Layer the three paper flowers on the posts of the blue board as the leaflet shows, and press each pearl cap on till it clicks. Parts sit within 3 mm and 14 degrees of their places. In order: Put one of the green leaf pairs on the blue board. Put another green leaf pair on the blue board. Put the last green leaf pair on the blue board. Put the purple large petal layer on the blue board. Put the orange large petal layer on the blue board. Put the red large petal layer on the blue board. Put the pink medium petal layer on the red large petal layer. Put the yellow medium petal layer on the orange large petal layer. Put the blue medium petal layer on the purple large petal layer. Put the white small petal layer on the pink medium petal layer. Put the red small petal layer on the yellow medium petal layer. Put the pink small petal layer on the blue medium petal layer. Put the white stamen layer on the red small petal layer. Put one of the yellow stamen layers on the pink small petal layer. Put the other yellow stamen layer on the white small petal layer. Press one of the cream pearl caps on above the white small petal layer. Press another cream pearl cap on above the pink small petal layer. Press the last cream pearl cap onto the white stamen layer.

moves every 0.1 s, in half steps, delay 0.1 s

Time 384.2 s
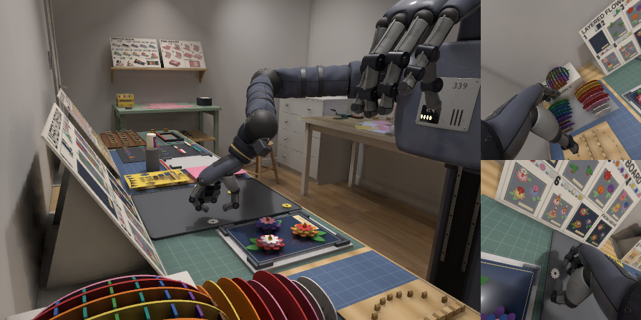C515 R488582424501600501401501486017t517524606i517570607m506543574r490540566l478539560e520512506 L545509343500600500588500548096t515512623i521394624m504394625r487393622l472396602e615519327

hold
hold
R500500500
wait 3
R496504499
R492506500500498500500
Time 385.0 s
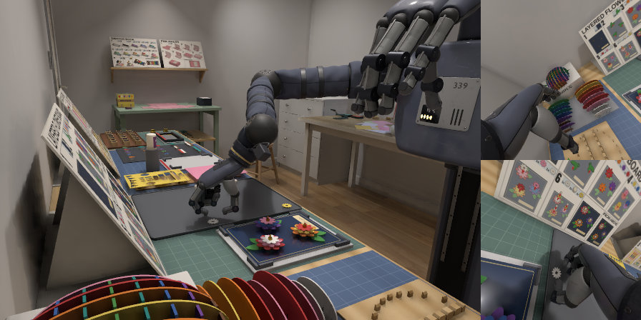C515 R488582424500600500401500485017t517524606i517570607m506543574r490540566l478539560e520513506 L545509343500600500588500548096t515512623i521394624m504394625r487393622l472396602e615519327

R492510500
R494512500
R498516500
R500516500
R500512500
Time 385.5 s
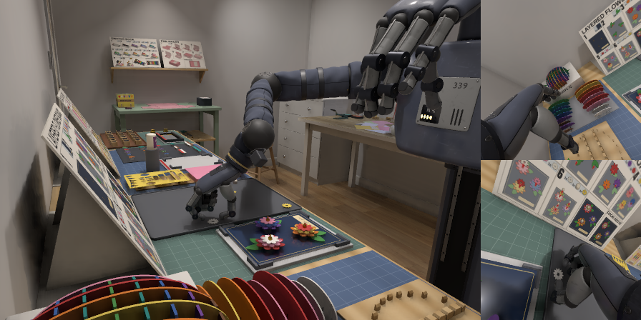C515 R486586424500600500401500484017t517524606i517570607m506543574r490540566l478539560e520515506 L545509343500600500588500548096t515512623i521394624m504394625r487393622l472396602e615519327

R500508500
hold
hold
Rt501504500i501496500
Rt501505500
Ri500495500
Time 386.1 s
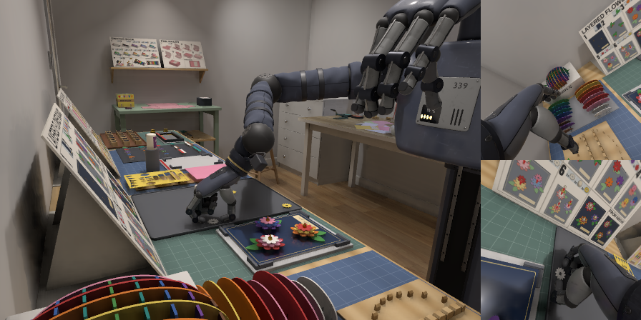C515 R486587424500600500401500484015t517526606i518568607m506543574r490540566l478539560e520516505 L545509343500600500588500548096t515512623i521394624m504394625r487393622l472396602e615519327

Ri500495500
Rt500501500i500495500
Rt500498500i500499500
Rt500500499i500499499m500500499r500500498l500500499
Rt500501499i500499499m500500497r500500497l501500497
